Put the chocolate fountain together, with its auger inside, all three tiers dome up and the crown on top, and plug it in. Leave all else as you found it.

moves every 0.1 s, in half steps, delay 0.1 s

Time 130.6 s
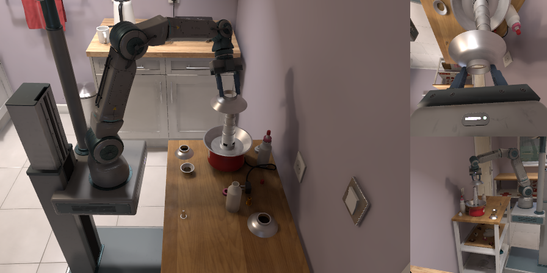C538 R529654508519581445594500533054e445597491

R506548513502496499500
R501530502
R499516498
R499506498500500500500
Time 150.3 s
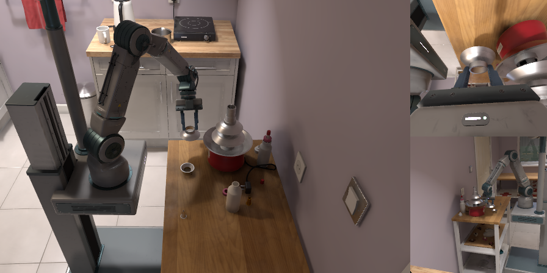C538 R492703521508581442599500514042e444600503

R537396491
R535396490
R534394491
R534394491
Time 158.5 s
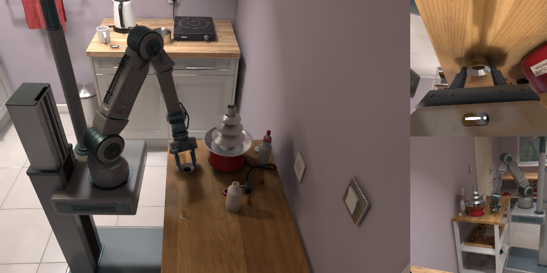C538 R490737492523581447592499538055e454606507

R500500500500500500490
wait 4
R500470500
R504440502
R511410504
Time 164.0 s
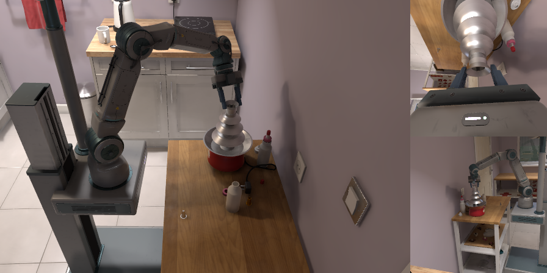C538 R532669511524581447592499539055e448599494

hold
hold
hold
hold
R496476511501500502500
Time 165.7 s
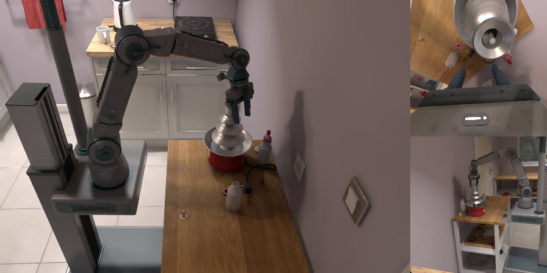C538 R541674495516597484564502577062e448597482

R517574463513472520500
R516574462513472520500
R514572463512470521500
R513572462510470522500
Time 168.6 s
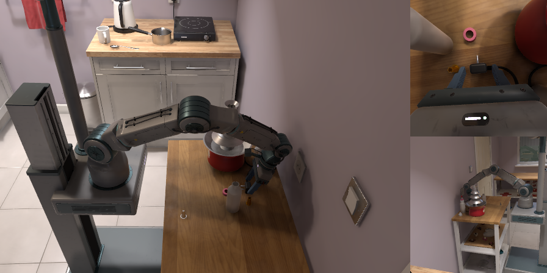C538 R551735468464593501500499600062e496639453

R498500501500500500460
R500500500500500500460
R500500500500500500460
R500500500500500500490
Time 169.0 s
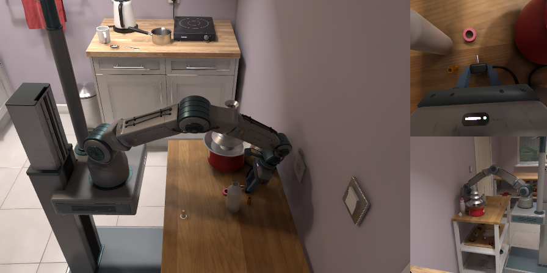C538 R551735469464593501500499600039e496639453

R500500500500500500490
R500500500500500500490
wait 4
R500476500502506499500
R502456499502512499500
R505454496503524498500
R508470494503534498500
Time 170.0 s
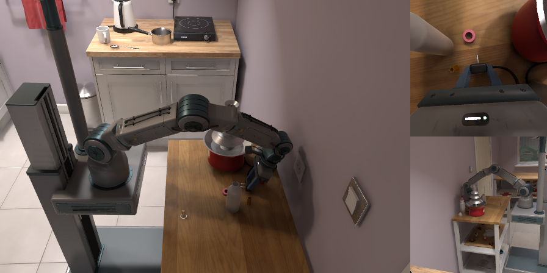C538 R551730469464593503504499600039e495637453

R509480493504540499500
R509482495507540499500
R509484495507542499500
R511482494506542501500
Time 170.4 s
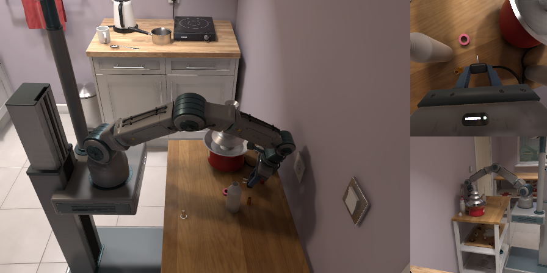C538 R553725468467593515529495596039e492635450

R509482495507540502500
R509482495508540504500
R508484494509540505500
R509484493508540507500
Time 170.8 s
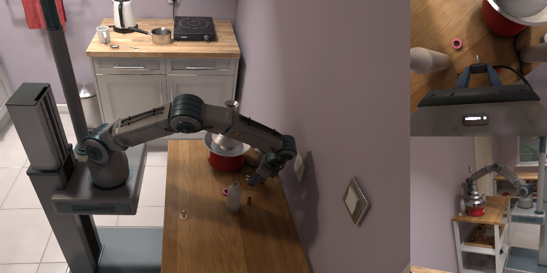C538 R555722467472592528555492583039e490634446

R509486495508540507500
R509486495509540508500
R508484494510540510500
R509484493510540510500
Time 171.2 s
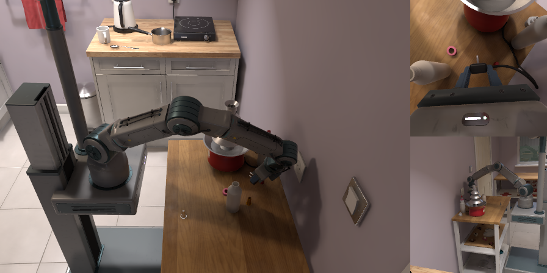C538 R557719466477589541577491563039e489633442

R511486494510538510500
R511486494510538512500
R511486494511538514500
R511486494512538516500
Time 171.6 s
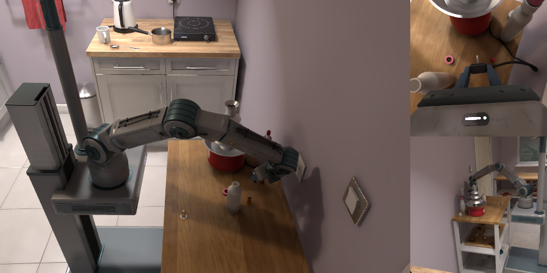C538 R558716464483583552591494540039e487634439

R511486494514536514500
R509486495514536514500
R509486495514536517500
R509486495515536519500
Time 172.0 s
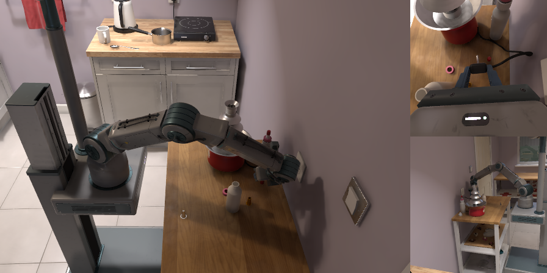C538 R560713463489577563599502515039e486634435

R512488496515534519500
R511488494516532520500
R511486494516532520500
R509488495517532522500
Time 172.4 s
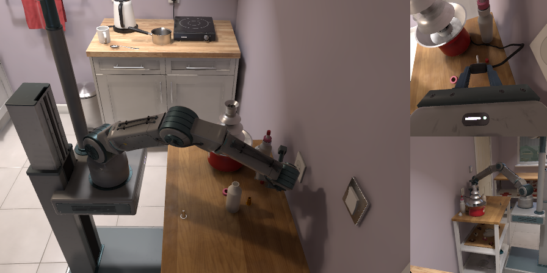C538 R562711462494569572599513495039e485636432

R509488495517530522500
R509490495519530523500
R512488496519528523500
R509488495519528523500
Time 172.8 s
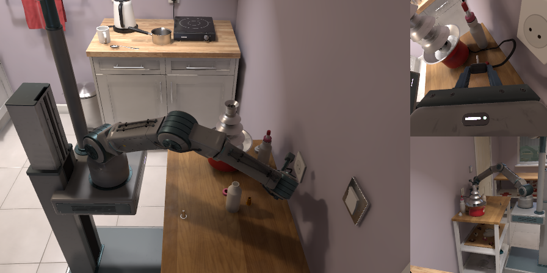C538 R564708461501558581591533475039e485637429

R509488495520526525500
R509490495520526525500
R512490496521524527500
R509490495521524527500
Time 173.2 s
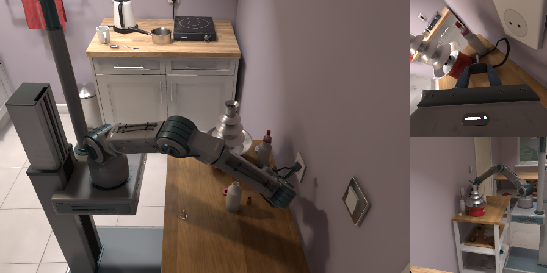C538 R566706460508548588578552465039e484639426

R509490495521522527500
R509490495521522527500
R512490496522520528500
R509490495524520530500
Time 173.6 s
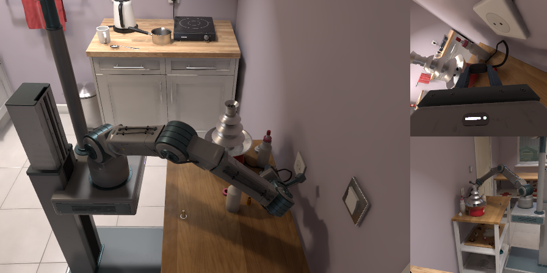C538 R567704459513537592562569463039e484642424

R509490495525518528500
R509490495525518528500
R510490497525516528500
R510490497525514528500
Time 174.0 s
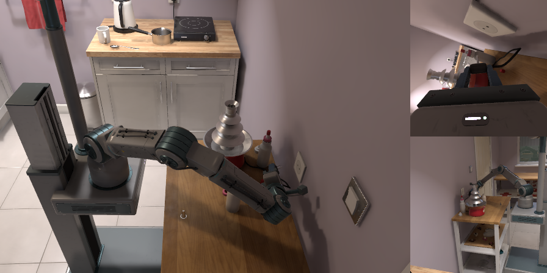C538 R570702458520523595539587471039e484645421

R509490498525512528500
R509492495525512528500
R509492495525510528500
R507492497526510526500
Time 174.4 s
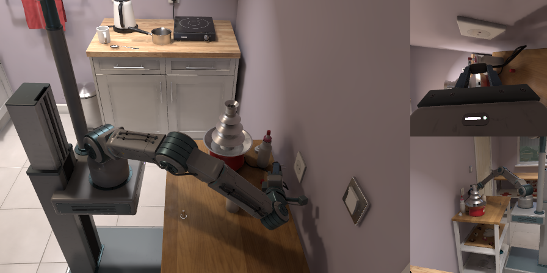C538 R572700458525511596518597485039e484648419

R506494498521508519500
R504496499514504514500e503506500
R503496500507502509500
hold
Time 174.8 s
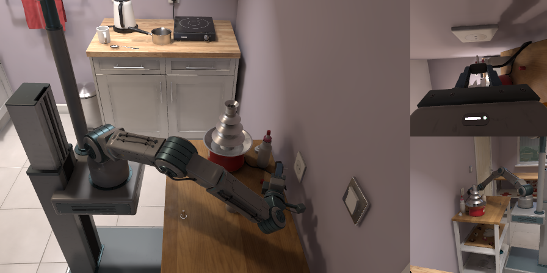C538 R573699457529501596503600498039e484650417

hold
R500498497500500500500
R500500500
R500500500
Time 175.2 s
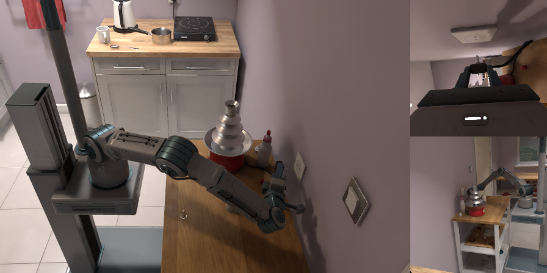C538 R573699457530500595500600500039e484650418

hold
hold
R516500500501502502500
R531498501501504502500
R540498502501506502500
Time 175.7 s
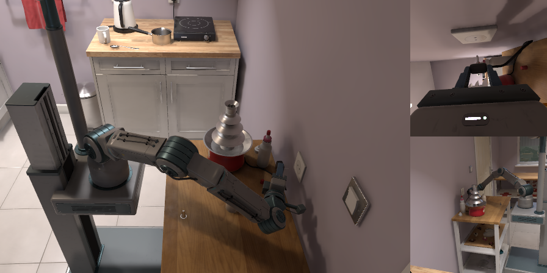C538 R574698457530500595500600500039e485651418

R537498501
R530500502501504502500
R524500501
R520500499
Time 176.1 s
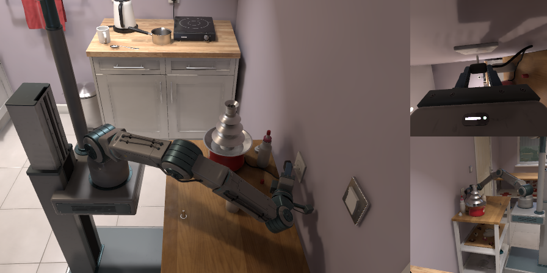C538 R582698458533500595499600501039e488655420

R518498501
hold
hold
hold
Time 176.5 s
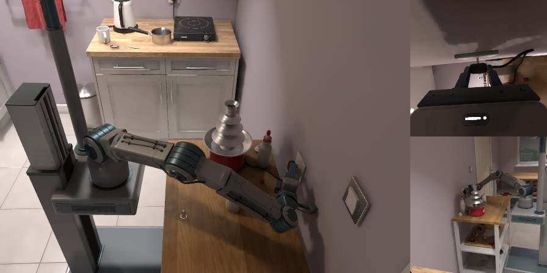C538 R585698458533500595498600501039e490658421

R511500501500504500500
R520500502500506500500
R525500503500508500500
R528500503502510499500
R527500504502510499500
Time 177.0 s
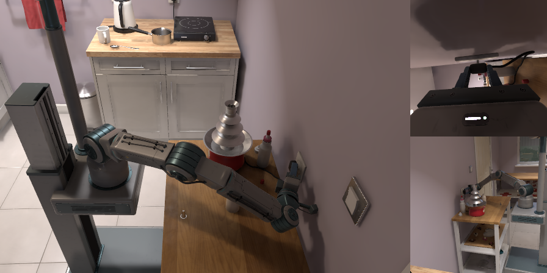C538 R586698458534500594498600501039e491658421

R532500505500512500500
R532500505500512500500
hold
R524500504502508499500
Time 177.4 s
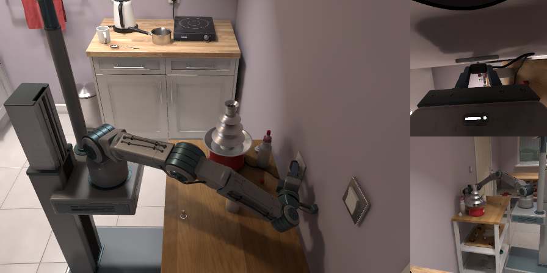C538 R587698458535501594498600500039e491659422

R514500502502502499500
R507500502502500499500
R502500499500498500500
R500500500
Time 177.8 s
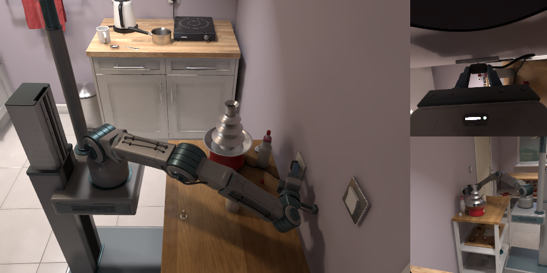C538 R588698458534500594499600500039e491660422

hold
hold
R508500504501504502500
R517500505501508502500
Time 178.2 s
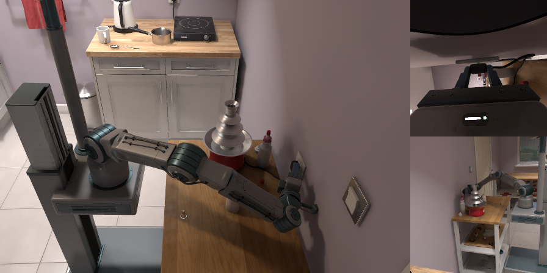C538 R588698458533500594499600500039e491659422

R522500505500510500500
R528500506502512499500
R528500506502512499500
R527500504
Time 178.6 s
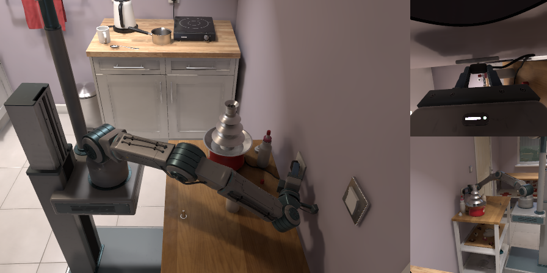C538 R588698458535500594499600500039e491660422

R520500502501506502500
R511500501501502502500
R506500501502500499500
R500500500500498500500
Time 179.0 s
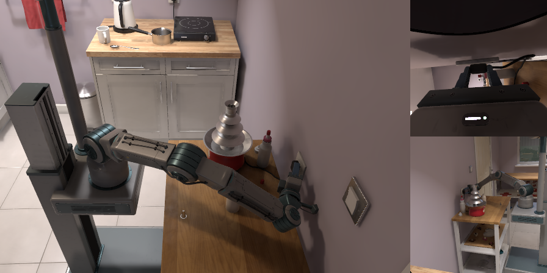C538 R588698458535500594499600500039e491660422

hold
R501500502501498502500
R501500502
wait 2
R498500501
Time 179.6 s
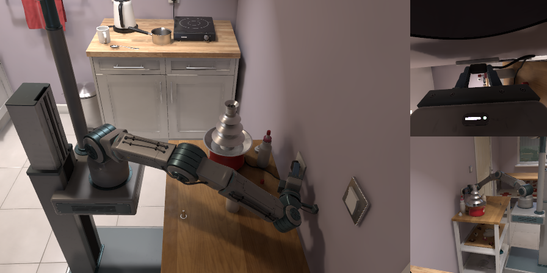C538 R588698458534500594499600500039e492660422

hold
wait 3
R497500500501498502521
hold
hold
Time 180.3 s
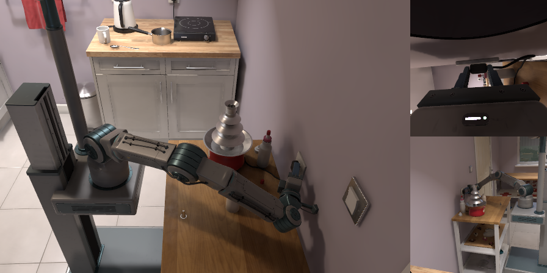C538 R588698458534500594499600500057e491660422

hold
hold
hold
R487498480
R472494458
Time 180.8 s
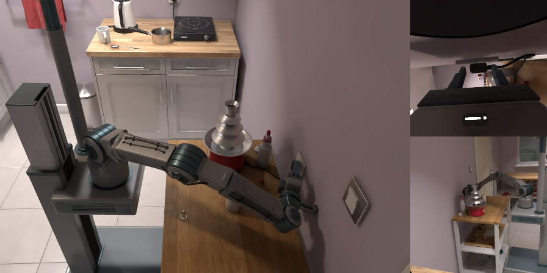C538 R588698457533500594499600501060e491660422

R451480445
R440466451
R444464465
R457472478
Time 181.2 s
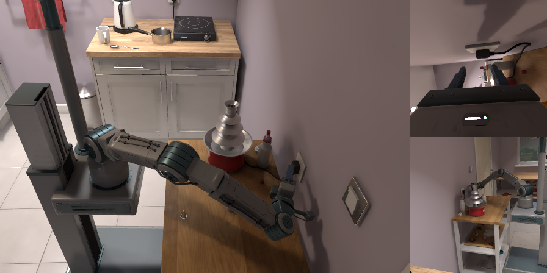C538 R578694447534500594499600501060e485654416

R477484490
hold
R500500500
hold
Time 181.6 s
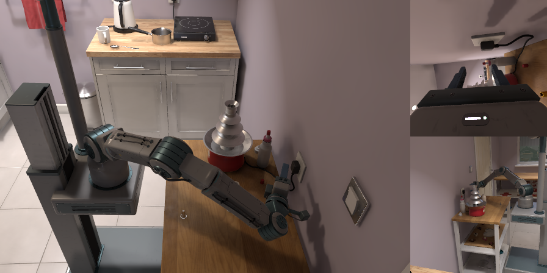C538 R573691445533500594499600501060e481648415

hold
hold
hold
hold
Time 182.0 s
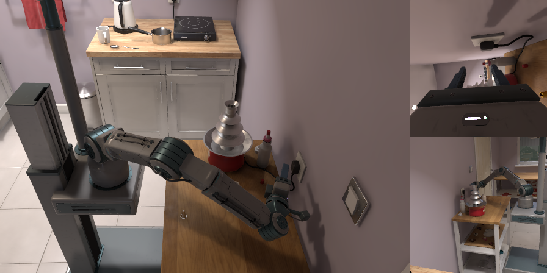C538 R574691445533500594498600501060e481649415

hold
hold
hold
hold
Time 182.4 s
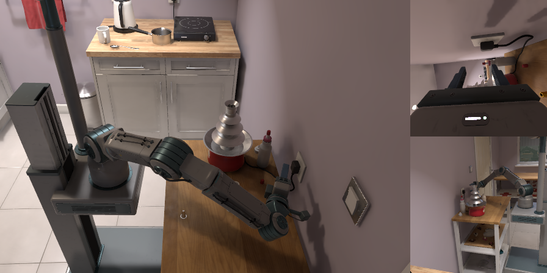C538 R574691445533500594499600501060e481649415

done
